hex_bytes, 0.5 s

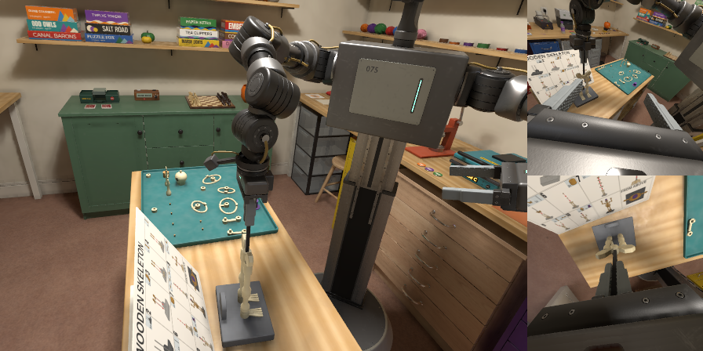R -2 414 596, 0 100 0, -23 0 97, 7. L 384 259 538, -80 28 54, 56 0 83, 110. Base. Camera 726, 3 45 89, 100 -8 0

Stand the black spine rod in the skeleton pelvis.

8017F78A3800800800FF3800800800800800800000800800800
